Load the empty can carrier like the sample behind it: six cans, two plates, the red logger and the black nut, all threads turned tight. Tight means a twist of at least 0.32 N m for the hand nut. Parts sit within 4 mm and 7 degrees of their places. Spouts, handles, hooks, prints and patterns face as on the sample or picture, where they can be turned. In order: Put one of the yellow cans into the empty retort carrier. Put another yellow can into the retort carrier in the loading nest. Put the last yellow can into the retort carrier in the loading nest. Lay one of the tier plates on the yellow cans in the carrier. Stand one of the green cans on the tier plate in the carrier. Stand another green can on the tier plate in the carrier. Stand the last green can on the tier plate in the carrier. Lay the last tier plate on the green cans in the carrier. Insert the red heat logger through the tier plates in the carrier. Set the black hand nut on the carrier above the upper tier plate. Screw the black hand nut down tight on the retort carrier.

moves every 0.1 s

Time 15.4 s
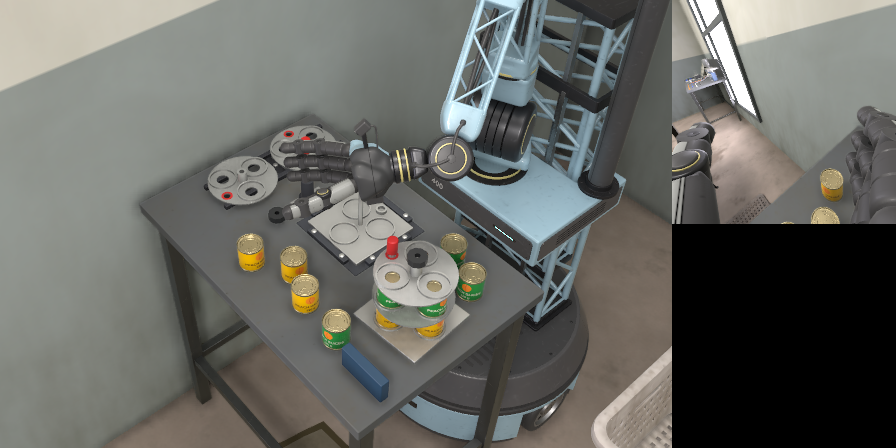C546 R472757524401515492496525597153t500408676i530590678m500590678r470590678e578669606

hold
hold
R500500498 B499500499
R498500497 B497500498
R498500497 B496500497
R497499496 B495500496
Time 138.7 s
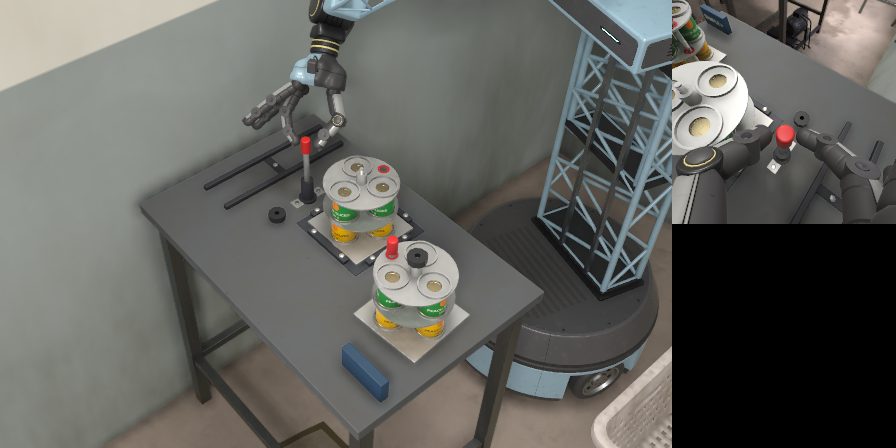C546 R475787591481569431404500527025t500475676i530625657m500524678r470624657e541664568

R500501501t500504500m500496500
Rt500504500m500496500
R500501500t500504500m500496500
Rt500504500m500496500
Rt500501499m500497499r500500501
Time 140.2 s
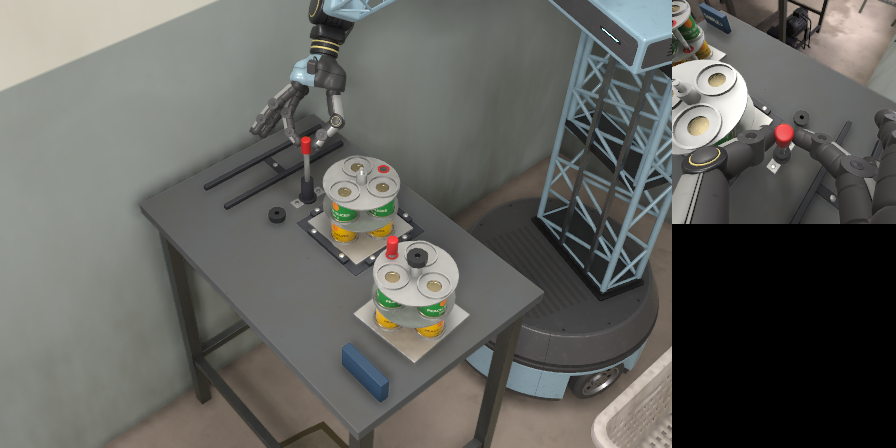C546 R475788591481569431404500527016t500479675i530604672m500518677r470605671e540665568

R500495500i500492504r500492505
R500489500
R501482500e506488497
R501473500i500496501r500499500e509484496
R500467500
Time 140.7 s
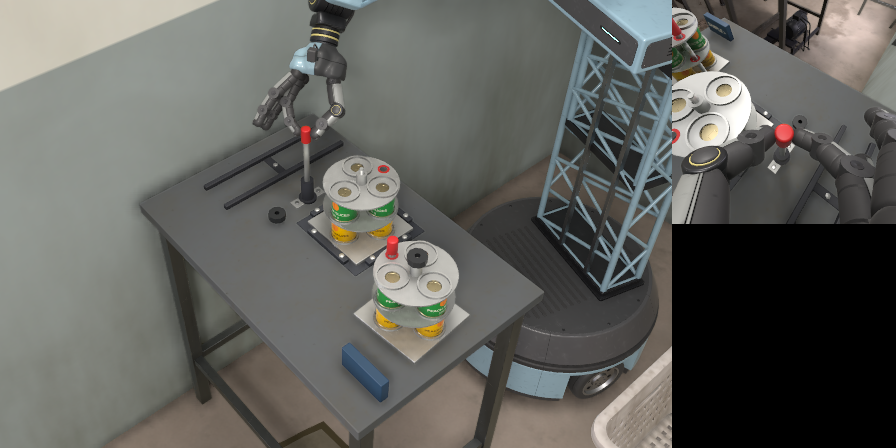C546 R475778591480569431404500527016t500479675i530595676m500518677r470598676e543660567

R502463499
R506459498r500498500e516468499
R514458495e522468494
R521459493r500497501e527466492
R529463491e530465492
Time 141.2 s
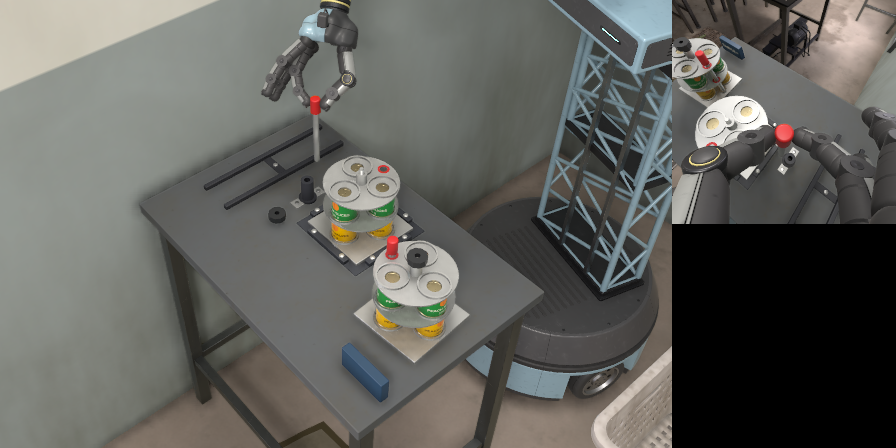C546 R482757589480569431404500527016t500480675i530594676m500518677r470595676e553643565

R535468489e533467491
R540477487e534471490
R544486485e534477489
R545494485e532482488
R544501486e528488488
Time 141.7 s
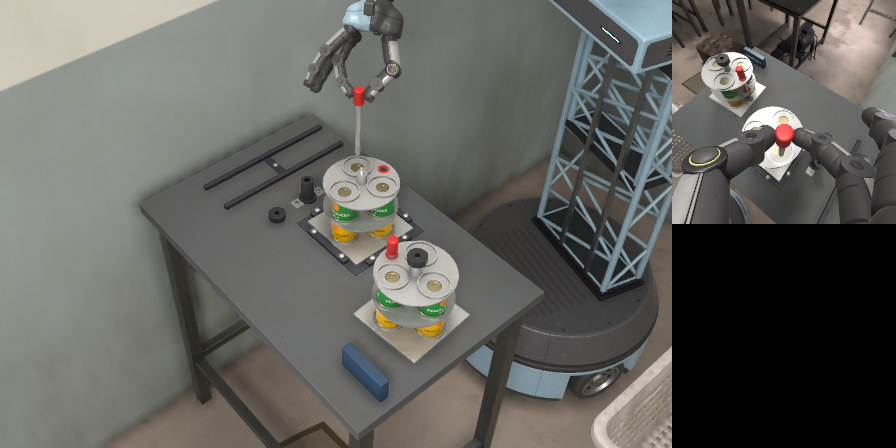C546 R504749582480569431404499527016t500480675i530594676m500518677r470594676e572628560

R538506488e521494490
R529509491
R519508494
R509507497
R503504499
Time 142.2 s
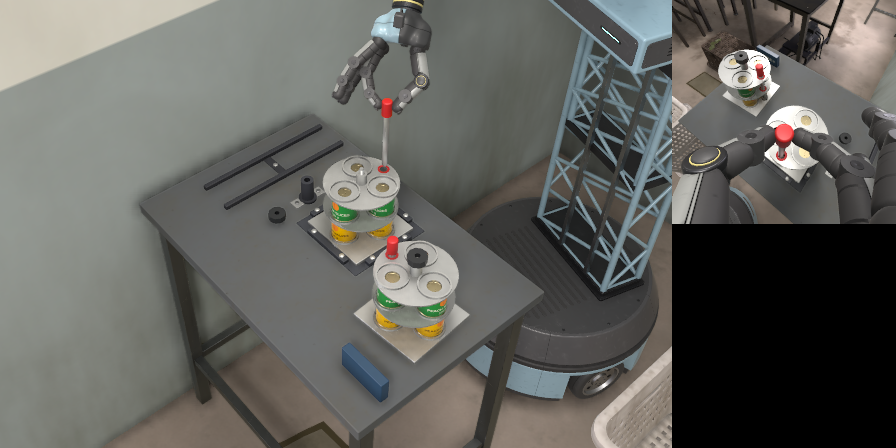C546 R516753578480569431404500527016t500480675i530594676m500518677r470594676e579627556

hold
hold
R500501501
R499503501
R499506501
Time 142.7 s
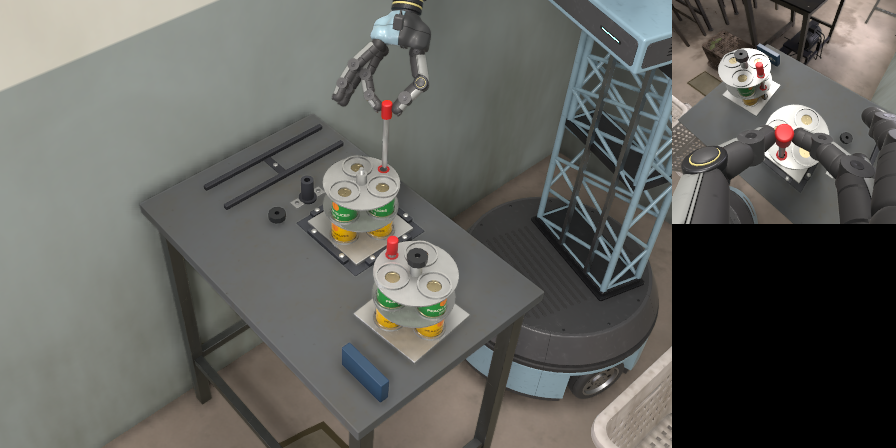C546 R515754578481569431404500527016t500480675i530594676m500518677r470594676e578628556

R500509500
R501514500e493514495
R500519500e490519493
R500525501e486523494
R500528501e485524495
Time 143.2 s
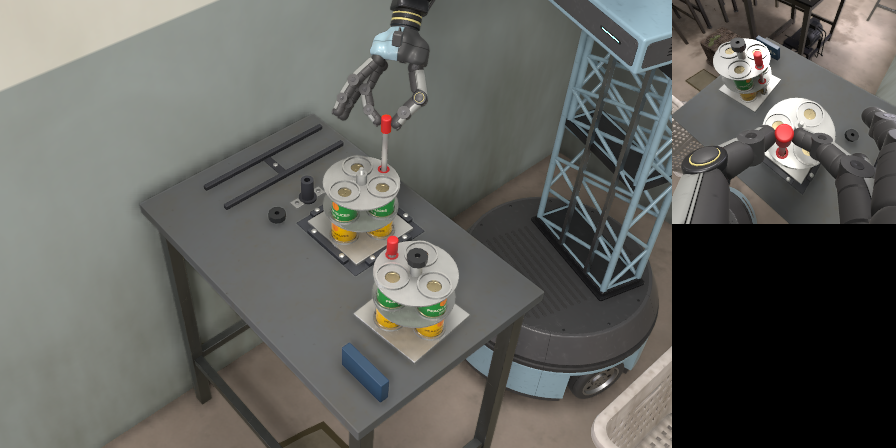C546 R516764578481569431404500527016t500480675i530594676m500518677r470594676e573636553

R500529501e485526495
R500529500e486526495
R501529500e487526495
R501528501
R500524501
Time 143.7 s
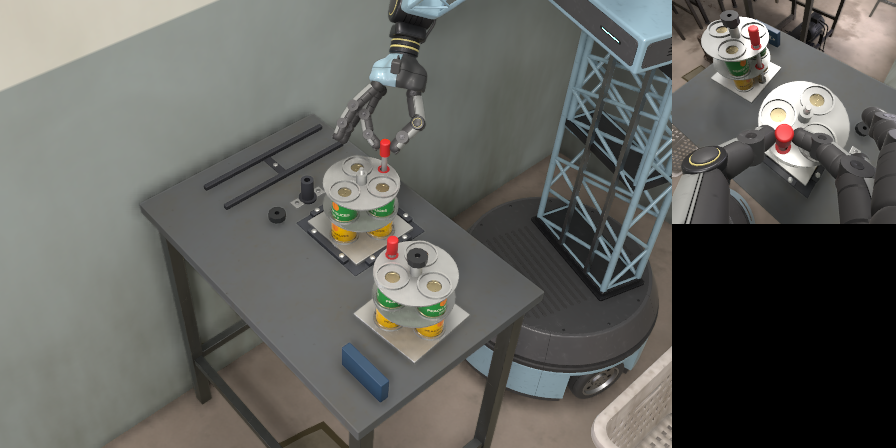C546 R516780578481569430404500527016t500480675i530594676m500518677r470594676e565650551

R500519500
R500512500
R501507500
hold
R500500501
hold
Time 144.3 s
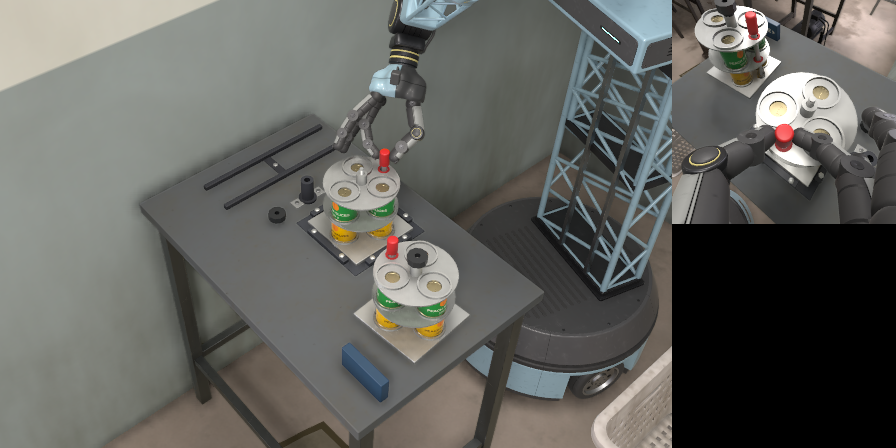C546 R516785578481569430404500527016t500480675i530594676m500518677r470594676e562655551

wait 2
R500500500
R499502500
R499503500
R500504500
R501504500e501506496
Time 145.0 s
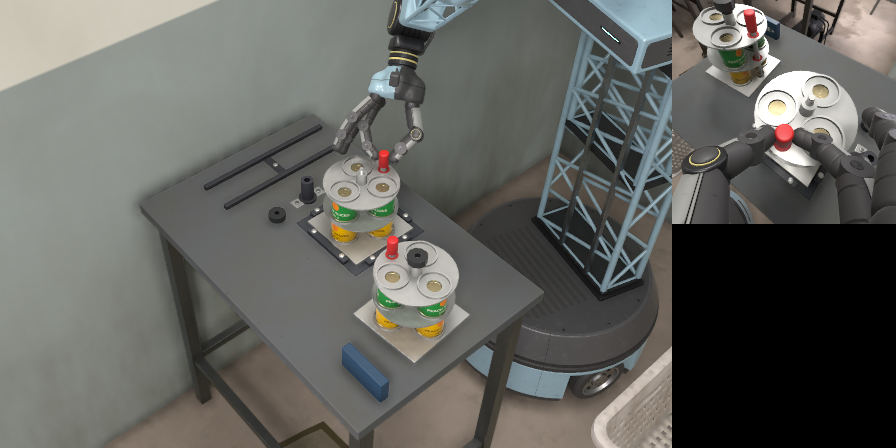C546 R515786578481569431404500527016t500480675i530594676m500518677r470594676e562656551

R500504500
R500499500
R500499500
hold
hold
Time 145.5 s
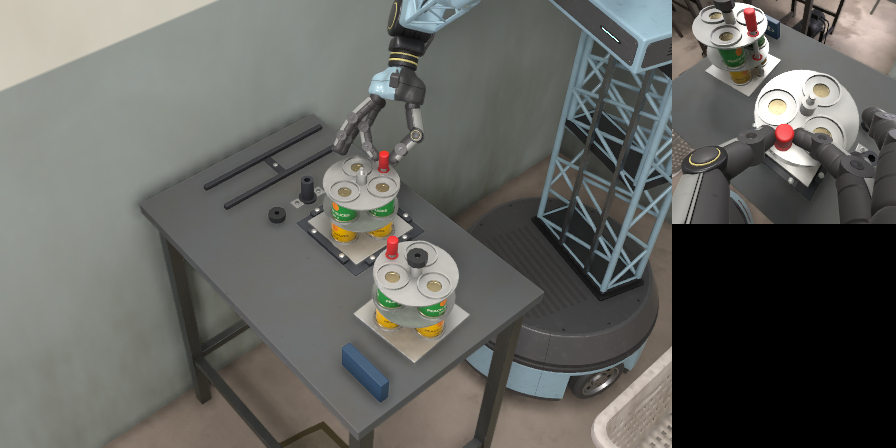C546 R515786578481569431404500527016t500480675i530594676m500518677r470594676e562657550

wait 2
Rt500509497m500486495
R500499500t500504499m500494498
R500498500t500499500m500501500
R500497500
R500494501t500499500
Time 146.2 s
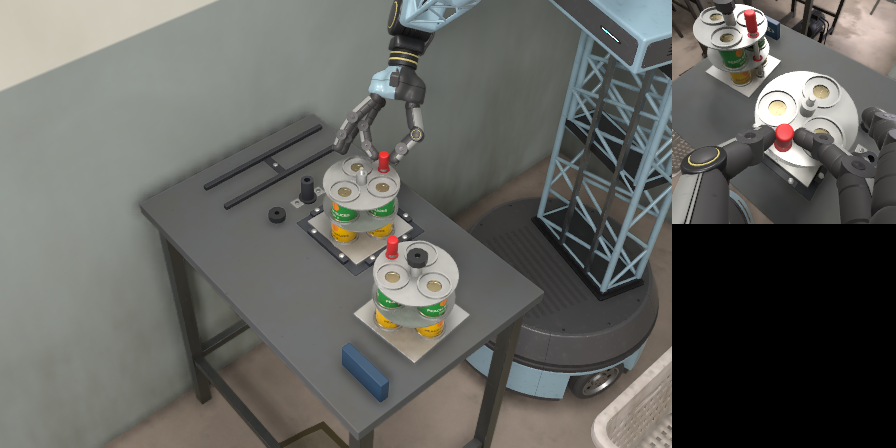C546 R515785578481569431404500527019t500478675i530594676m500520678r470594676e562657550

R500489500t500499500m500500499
R497481497502501499500t500497500i500504498m500502500r500504498
R493475493503503499500t500493500i500510495m500507500r500510495
R485476486507507498500t500490500i500516492m500510501r500517491
R475482479511511496500t500488500i500521488m500512500r500517490e543470488
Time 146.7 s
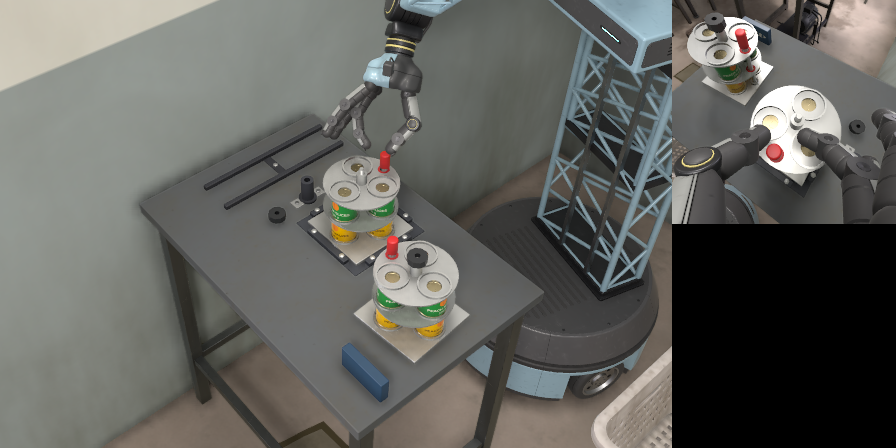C546 R510775574478575437406501534033t500471676i530606670m500527678r470606670e571644550

R466491475514515494500t500490500m500510500r500516489e544480484
R461499474515517493500t500493500i500513491r500514490e537490485
R459505479515517493500i500509493r500510492e520490495
R462508485514516493500r500506495e501485508
R463509490513516492500i500503497r500502498e487486515
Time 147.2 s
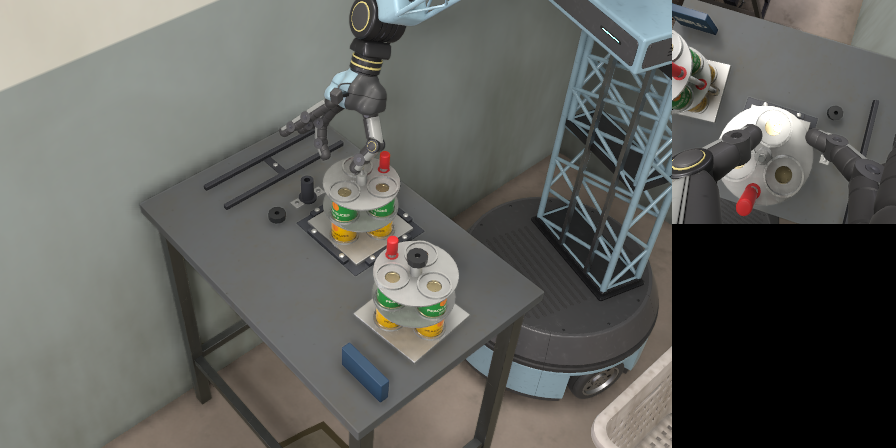C546 R491777564476591465420502560049t500463676i530623658m500535678r470620661e583636547

R464511494512515492500r500503497e479494516
R465514498511513492500r500503497e477507510
R466517501510512492500i500503497r500505496
R466524505509513492500
R467533507508513491500r500505496e471546496
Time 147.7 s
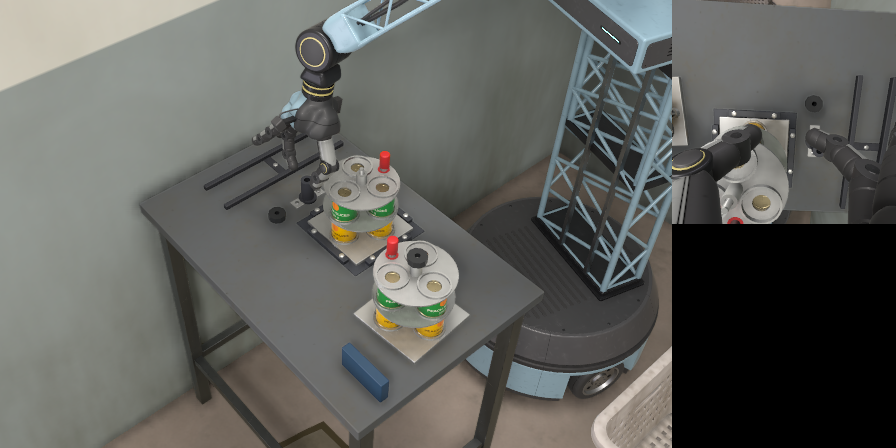C546 R473787564486598488437500578050t500463676i530622660m500535678r470622659e571644550

R469541510507512491500r500504496e465548503
R471545513506511492500r500502498e465553505
R477545512504509493500e471553505
R482541510503507495500i500504496
R487531509502505497500
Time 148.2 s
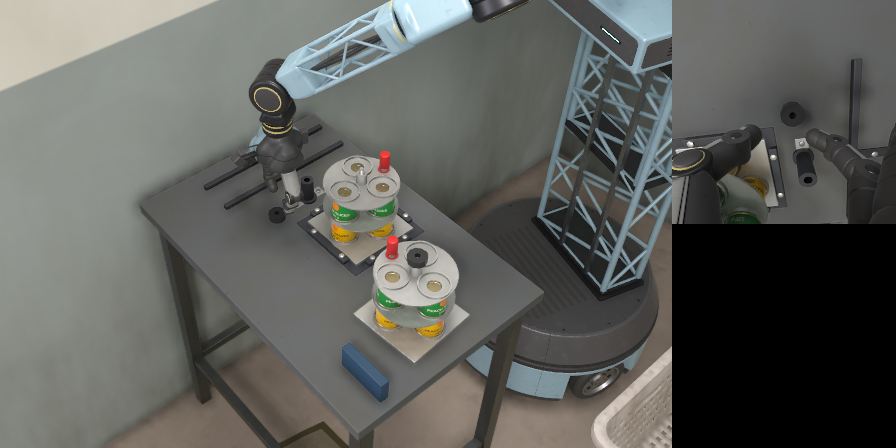C546 R460810571499600499451500587050t500463676i530622660m500535678r470625657e554672552

R491520506501504498500
R496510502
Ri500505496
hold
Ri500503497
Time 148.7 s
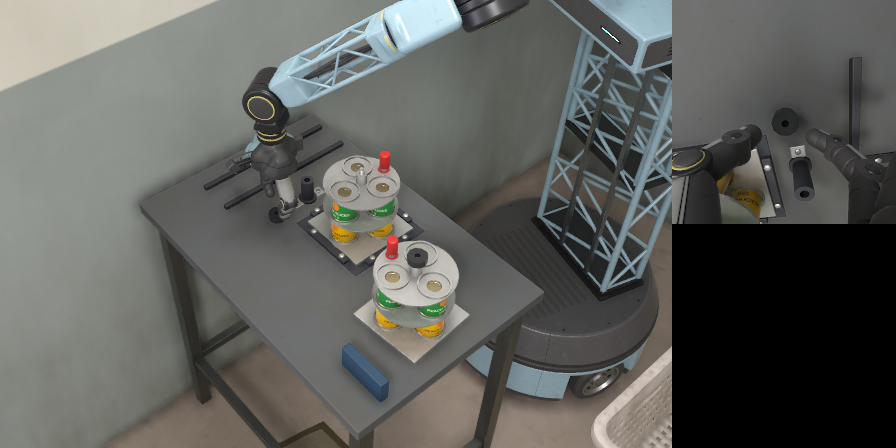C546 R458814572500600500454500589050t500463676i530625657m500535678r470625657e551678554

hold
R500501500500498500500
R500504500500495500500
R499508501500491500500
R499511501500487500500
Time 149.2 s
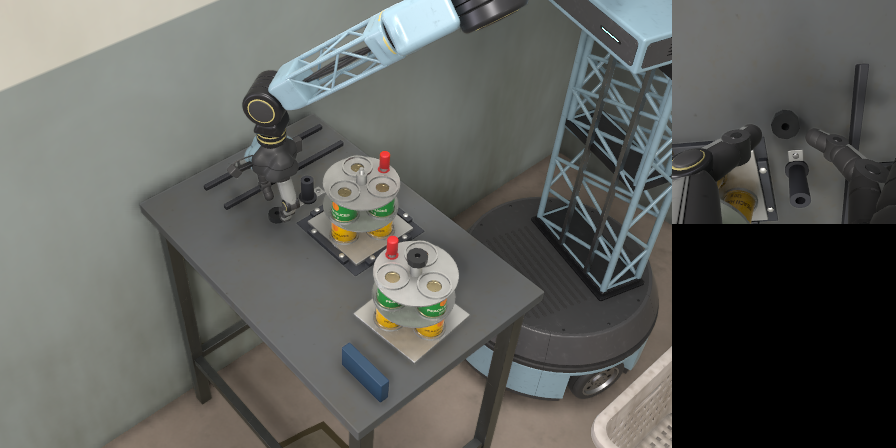C546 R458816572500600500445500583050t500463676i530625656m500535678r470625657e550678555

R500513501500486500500e498508501
R500513501500489500500e498509501
R500512501500493500500
R499508501500497501500
R500504501
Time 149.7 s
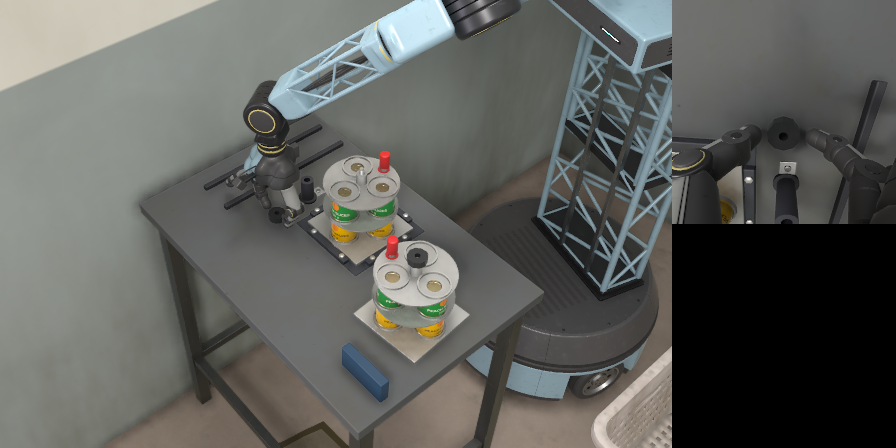C546 R458822572500600500433500574050t500463676i530625656m500535678r470625657e548682556

hold
R500500500
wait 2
R500500500t500504500m500496500
Rt500505500
R500501500m500496500
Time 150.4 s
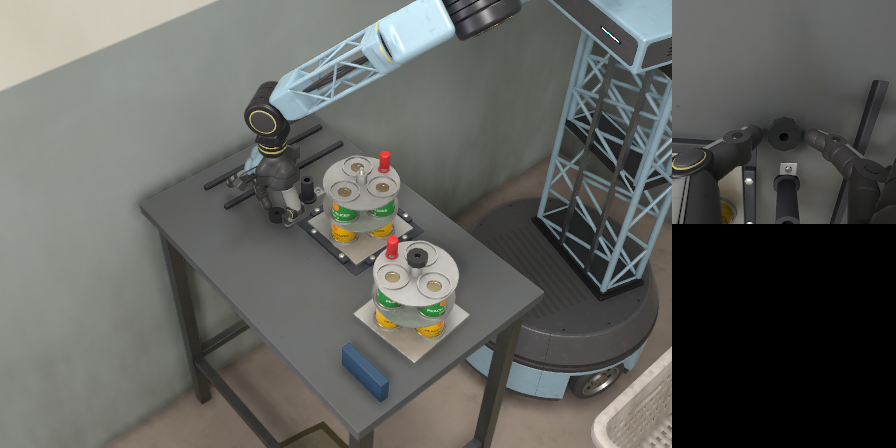C546 R458822572499600500433500575045t500465676i530625656m500533678r470625657e548682555

Rt500505500m500496500
R500501500t500505500m500496500
R500501500m500496500
Rt500504500m500496500
Rt500499500m500496500
Rt500503499i500498501m500495499r500499501
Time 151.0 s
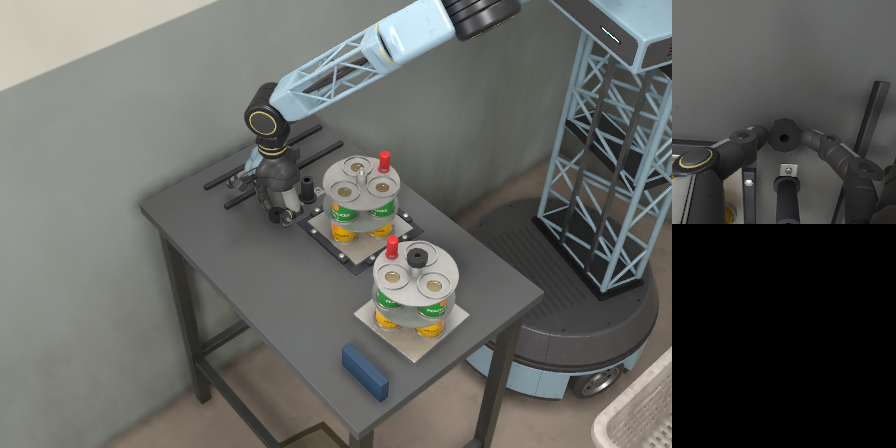C546 R458823572499600500433500575034t500470676i530625656m500528678r470625657e548683555

Rt500507498i500493506m500489497r500494505
Rt500512496i500493506m500484494r500493506
R501498500i500492506r500493506
R501493500500499500500t500512497i500492506m500484495r500492506
R503483500500494500500i500492506r500492506
